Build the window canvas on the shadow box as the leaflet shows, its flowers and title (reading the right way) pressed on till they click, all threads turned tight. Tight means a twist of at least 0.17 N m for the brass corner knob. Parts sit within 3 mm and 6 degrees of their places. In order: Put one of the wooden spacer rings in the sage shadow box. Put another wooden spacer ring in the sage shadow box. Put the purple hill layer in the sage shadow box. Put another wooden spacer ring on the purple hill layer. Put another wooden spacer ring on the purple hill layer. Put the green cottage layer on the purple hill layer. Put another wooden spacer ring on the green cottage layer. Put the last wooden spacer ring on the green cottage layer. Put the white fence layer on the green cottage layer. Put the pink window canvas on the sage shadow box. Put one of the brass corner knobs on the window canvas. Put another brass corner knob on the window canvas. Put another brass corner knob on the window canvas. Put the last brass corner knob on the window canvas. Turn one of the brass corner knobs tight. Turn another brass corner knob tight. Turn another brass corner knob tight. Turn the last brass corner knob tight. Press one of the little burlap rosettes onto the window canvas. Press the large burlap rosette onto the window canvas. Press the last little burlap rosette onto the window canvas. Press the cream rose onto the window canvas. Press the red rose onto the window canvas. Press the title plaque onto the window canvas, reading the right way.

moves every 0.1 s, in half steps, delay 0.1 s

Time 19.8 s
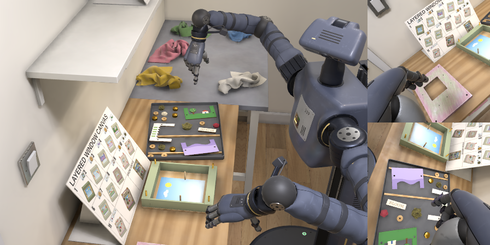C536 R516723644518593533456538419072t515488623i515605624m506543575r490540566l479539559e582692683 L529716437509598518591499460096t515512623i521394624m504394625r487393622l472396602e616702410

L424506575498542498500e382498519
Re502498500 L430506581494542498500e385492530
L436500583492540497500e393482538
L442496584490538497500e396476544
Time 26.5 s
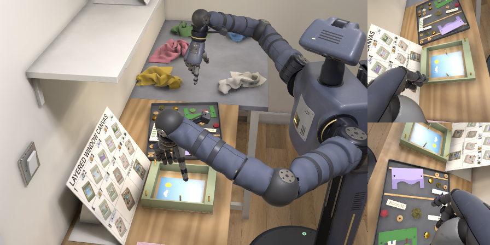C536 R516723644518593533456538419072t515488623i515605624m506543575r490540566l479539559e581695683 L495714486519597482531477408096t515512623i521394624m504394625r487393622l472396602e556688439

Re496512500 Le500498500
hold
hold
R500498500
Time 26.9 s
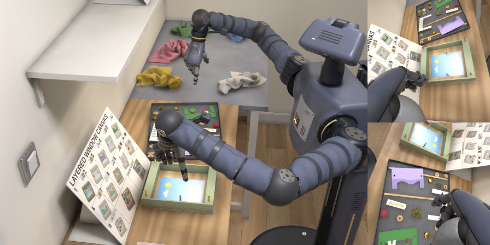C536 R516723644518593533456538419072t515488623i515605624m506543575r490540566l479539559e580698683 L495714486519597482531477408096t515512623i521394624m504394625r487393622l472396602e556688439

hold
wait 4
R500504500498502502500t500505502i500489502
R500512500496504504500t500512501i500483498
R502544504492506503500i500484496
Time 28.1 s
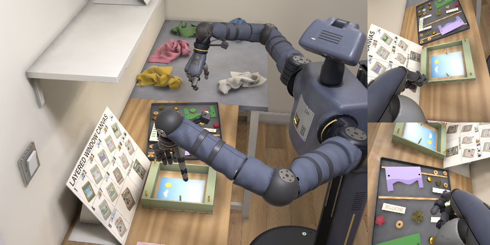C536 R516740645515596523447527420039t515507621i516578611m506543575r490540566l479539559e589701685 L495714486519597482531477408096t515512623i521394624m504394625r487393622l472396602e556688439

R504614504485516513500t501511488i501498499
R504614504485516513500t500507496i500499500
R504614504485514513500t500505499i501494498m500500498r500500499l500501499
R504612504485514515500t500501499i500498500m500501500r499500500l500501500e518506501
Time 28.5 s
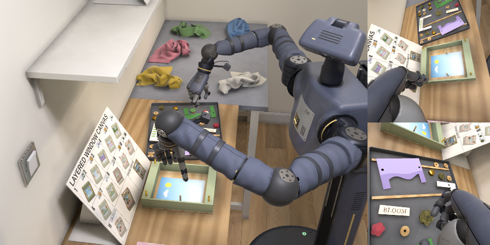C536 R517765645509599511436514424024t516519608i517573608m506543575r490540566l479539559e599702686 L495714486519597482531477408096t515512623i521394624m504394625r487393622l472396602e556688439

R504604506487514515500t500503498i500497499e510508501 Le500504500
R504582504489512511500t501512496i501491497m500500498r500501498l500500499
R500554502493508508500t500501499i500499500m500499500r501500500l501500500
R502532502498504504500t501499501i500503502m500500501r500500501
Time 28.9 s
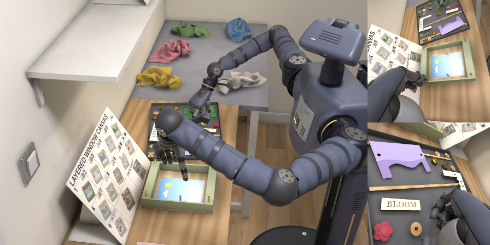C536 R517785646501600501429502430013t516527605i518565605m506544573r490540565l478539559e600703686 L495714486519597482531477408096t515512623i521394624m504394625r487393622l472396602e556688439

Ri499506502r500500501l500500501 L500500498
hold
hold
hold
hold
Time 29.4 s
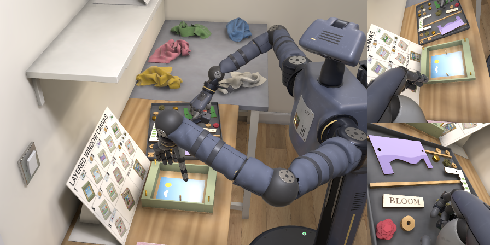C536 R517787646500600501428501430019t517523607i517571607m506544575r490540566l478539559e600703686 L495714486519597482531477408096t515512623i521394624m504394625r487393622l472396602e556688439

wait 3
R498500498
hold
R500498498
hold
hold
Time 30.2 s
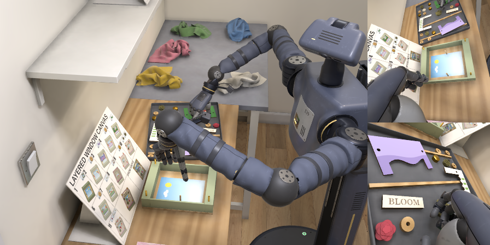C536 R517787646500600501428501430019t517523607i517571607m506544575r490540566l478539559e599703686 L495714486519597482531477408096t515512623i521394624m504394625r487393622l472396602e556688439

R494492502498506500500
R484486503498516500500
R467490508500532500500
R453498511500546500500
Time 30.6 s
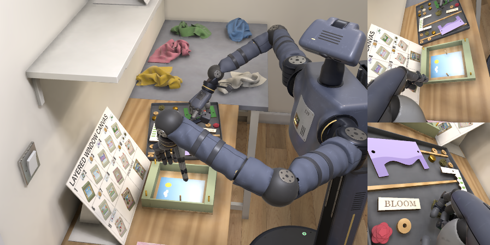C536 R515785646500600500425500434019t517523607i517571607m506544575r490540566l478539559e600703686 L495714486519597482531477408096t515512623i521394624m504394625r487393622l472396602e556688439

R443500512500554500500
R439500512500558500500
R437498513500562500500
R435498515500564502500
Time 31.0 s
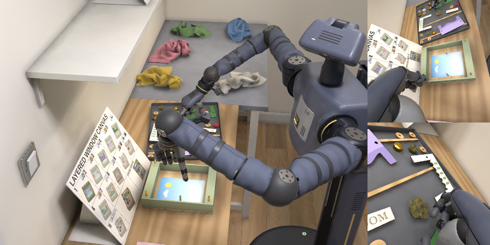C536 R504785648501600500406501466019t517523607i517571607m506544575r490540566l478539559e593704686 L495714486519597482531477408096t515512623i521394624m504394625r487393622l472396602e556688439

R435500515502566502500
R433500513502566502500e431506483
R433500513502564500500e422504476
R435498515502564500500e424504472
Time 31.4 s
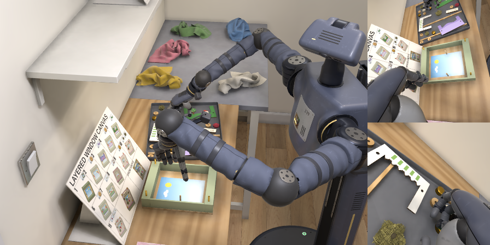C536 R490785652500600500401500513019t517523607i517571607m506544575r490540566l478539559e581705683 L495714486519597482531477408096t515512623i521394624m504394625r487393622l472396602e556688439

R441500514500560500500e426506468
R449500512500552500500
R463506507502538500500
R478514504502524500500
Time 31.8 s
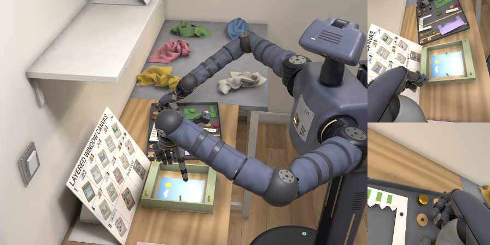C536 R478785655500600499415500553019t517523607i517571607m506544575r490540566l478539559e566706677 L495714486519597482531477408096t515512623i521394624m504394625r487393622l472396602e556688439

R490512501
R498504502
hold
hold
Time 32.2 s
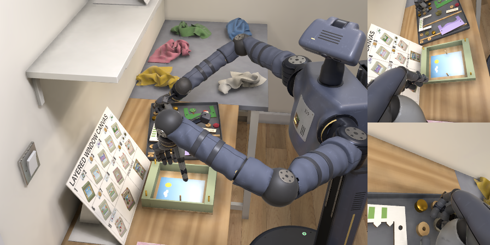C536 R474787655500600500421500562019t517523607i517571607m506544575r490540566l478539559e561708675 L495714486519597482531477408096t515512623i521394624m504394625r487393622l472396602e556688439

R500506498500502500500
R500512498
R500516500
R500516500
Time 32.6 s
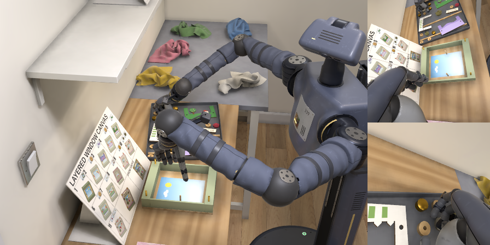C536 R475788655500600500422500562019t517523607i517571607m506544575r490540566l478539559e560708674 L495714486519597482531477408096t515512623i521394624m504394625r487393622l472396602e556688439

R500514500
R500510500
R500506500
hold
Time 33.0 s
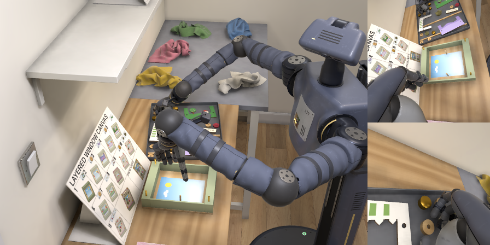C536 R474791655500600500422500562019t517523607i517571607m506544575r490540566l478539559e560709674 L495714486519597482531477408096t515512623i521394624m504394625r487393622l472396602e556688439

hold
hold
Rt500505500i500495501
hold
Ri501495500
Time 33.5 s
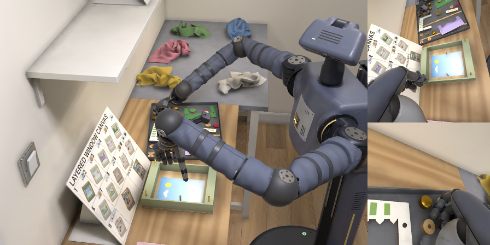C536 R474792655500600500422500562016t517525607i517568608m506544575r490540566l478539559e560709674 L495714486519597482531477408096t515512623i521394624m504394625r487393622l472396602e556688439

Ri501494500
Rt501501500i501494500
Rt500502500i500495500
Rt500499499i500499499
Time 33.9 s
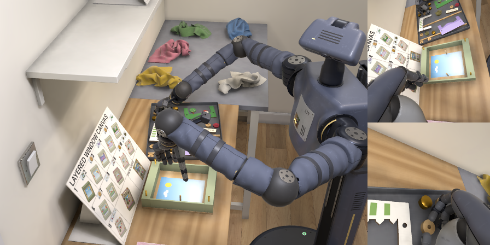C536 R474792655500600500422500562011t517528607i518562609m506544575r490540566l478539559e560709674 L495714486519597482531477408096t515512623i521394624m504394625r487393622l472396602e556688439

Rt500502498i500498498m500500497r500500498l501500498
Rr500500497
Rt500504499i500497499m500500497r500500497l501500497
Ri501496499m500500497r500500497
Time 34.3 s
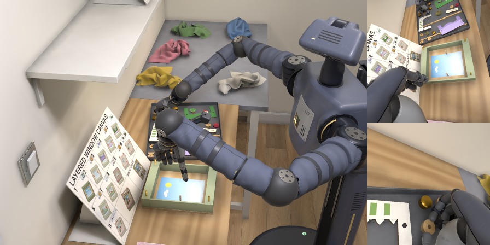C536 R474792655500600500422500562010t517528606i518562608m506544572r490540564l479539558e560709674 L495714486519597482531477408096t515512623i521394624m504394625r487393622l472396602e556688439

Rm500500497r500500497l500500498
Rt500501499m500500497l500500498
R500494500
R500482500m500500498r500501498l500501499
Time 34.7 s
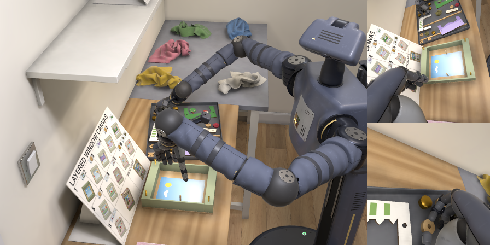C536 R474792655500600500422500562009t517529606i518562608m506544568r490540561l479540555e560709674 L495714486519597482531477408096t515512623i521394624m504394625r487393622l472396602e556688439

R500464498
R502446498
R503440488500498500500
R507446466500496500500
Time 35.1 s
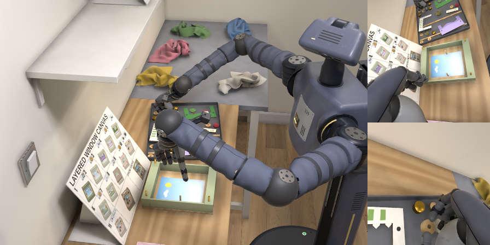C536 R475783655500600500422500562009t517529606i518562608m506544567r490541559l479540554e562707675 L495714486519597482531477408096t515512623i521394624m504394625r487393622l472396602e556688439

R511464437500492500500e486486493
R513484409500490498500
R516496387500488498500
R519500375500486500500
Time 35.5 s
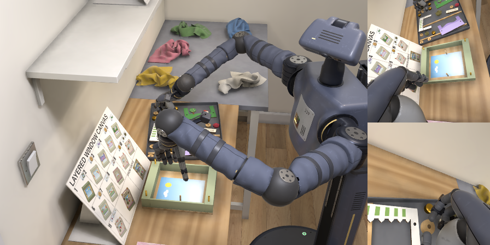C536 R477777640500600500418500557009t517529606i518562608m506544567r490541559l479540554e560705674 L495714486519597482531477408096t515512623i521394624m504394625r487393622l472396602e556688439

R520500369500484500500e447502460
R522500367500484500500e440502449
R520500367500486500500e438506443
R520500369500486500500e438506437
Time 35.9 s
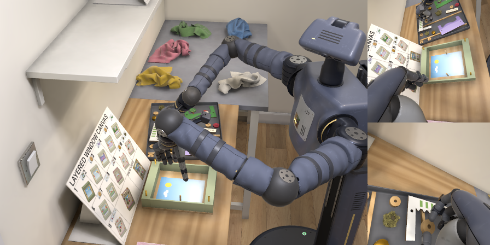C536 R481777612499600500412499548009t517529606i518562608m506544567r490541559l479540554e549706666 L495714486519597482531477408096t515512623i521394624m504394625r487393622l472396602e556688439

R520500369500484498500e439508429
R522500369500484498500e440508419
R522500369498484500500e444510414
R520498369498484500500e449512406
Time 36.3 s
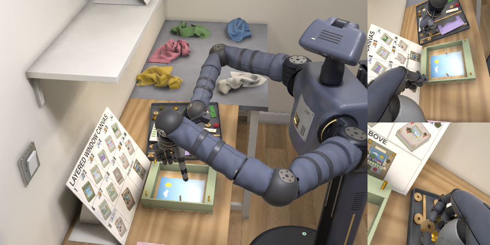C536 R485777584500600501407500538009t517529606i518562608m506544567r490541559l479540554e536707651 L495714486519597482531477408096t515512623i521394624m504394625r487393622l472396602e556688439

R522500367500486500500e453512400
R522500367500486500500e460508397
R522500369500484500500e468508393
R520500369498484500500e476510390
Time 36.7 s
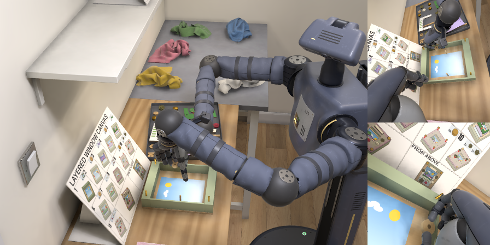C536 R489777555500600500404500527009t517529606i518562608m506544567r490541559l479540554e525710630 L495714486519597482531477408096t515512623i521394624m504394625r487393622l472396602e556688439

R519500375498486500500e484510391
R519498385500486500500e491506399
R515502411500490500500
R510510441498494502500
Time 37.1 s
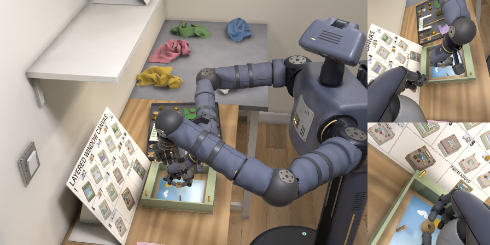C536 R493777530500600501401500517009t517529606i518562608m506544567r490541559l479540554e521711607 L495714486519597482531477408096t515512623i521394624m504394625r487393622l472396602e556688439

R506512470498496502500
R501508490
R500502500
hold
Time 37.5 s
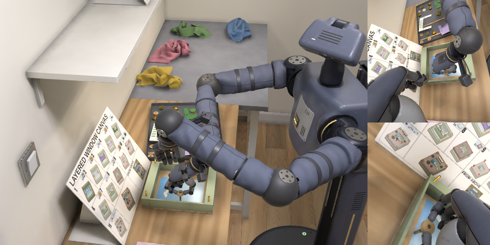C536 R494779524500600500401500515009t517529606i518562608m506544567r490541559l479540554e522713600 L495714486519597482531477408096t515512623i521394624m504394625r487393622l472396602e556688439

hold
hold
hold
R500500502
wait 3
R500504502
R500508502
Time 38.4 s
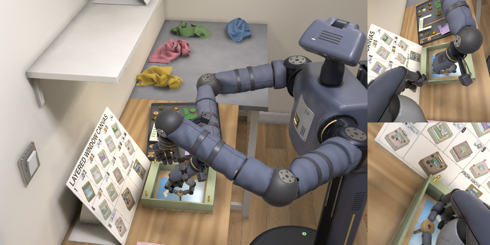C536 R494779524500600500401500515009t517529606i518562608m506544567r490541559l479540554e522713600 L495714486519597482531477408096t515512623i521394624m504394625r487393622l472396602e556688439

R500508502
R500508500
R500508500
R502508500
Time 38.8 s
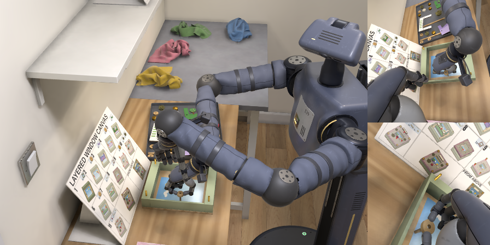C536 R494780524500600500401500515009t517529606i518562608m506544567r490541559l479540554e522714600 L495714486519597482531477408096t515512623i521394624m504394625r487393622l472396602e556688439

hold
R500502500
hold
hold
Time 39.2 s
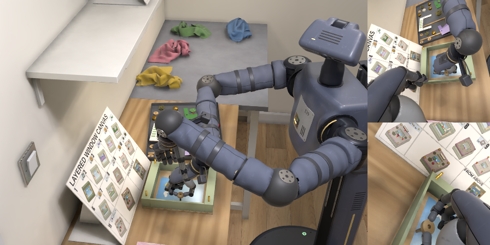C536 R494781524500600500401500515009t517529606i518562608m506544567r490541559l479540554e522715600 L495714486519597482531477408096t515512623i521394624m504394625r487393622l472396602e556688439

R500514500
R500530500
R500538500
R500534500
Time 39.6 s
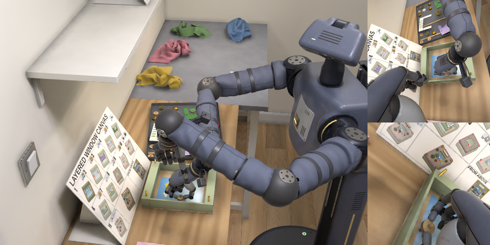C536 R494786524500600500401500515009t517529606i518562608m506544567r490541559l479540554e522717600 L495714486519597482531477408096t515512623i521394624m504394625r487393622l472396602e556688439

R502524500e502508496
R502512500
R500504500
hold
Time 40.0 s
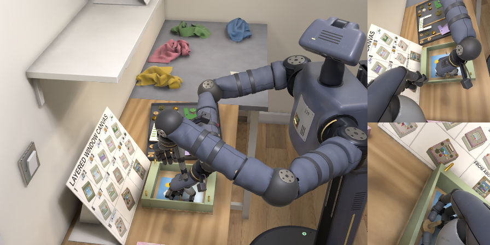C536 R494790524500600500401500515009t517529606i518562608m506544567r490541559l479540554e523719599 L495714486519597482531477408096t515512623i521394624m504394625r487393622l472396602e556688439

Ri501495497m500500499r499501500l500500499
hold
Rt499501500i500496498
Rt500501500i500499500m500500501r501500500l500500501
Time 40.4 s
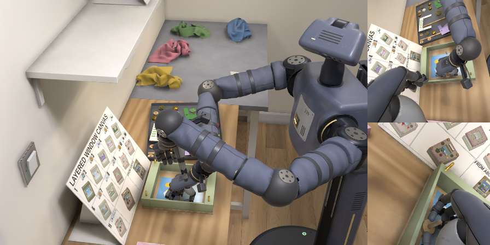C536 R494790524500600500401500515009t518529606i518562608m506544566r490542559l478540553e523719599 L495714486519597482531477408096t515512623i521394624m504394625r487393622l472396602e556688439

Rt500499500i500501501m500500501r501499500
Rt500498500i500502500
Rt500496501i500503500
Rt500495501i500504500
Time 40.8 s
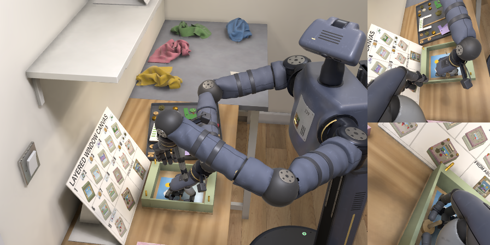C536 R494790524500600500401500515012t517527607i518564609m506544567r491541559l478540554e523719599 L495714486519597482531477408096t515512623i521394624m504394625r487393622l472396602e556688439

Rt499495500i499507500m500500503r500500502l500500502
Rt499498499i499506499m500500505
Rm500500506
Rr499500502l500500502
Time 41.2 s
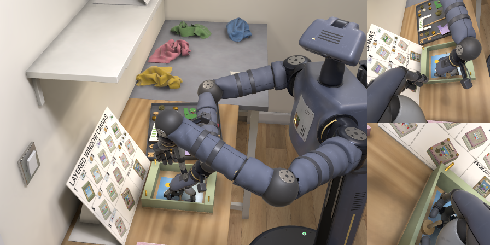C536 R494790524500600500401500515020t517522607i517571608m506544571r491541561l478540556e523719599 L495714486519597482531477408096t515512623i521394624m504394625r487393622l472396602e556688439

R500498500
R500488500m500500501r500500502
R500476500r500500502l501500501
R500458502r500500502
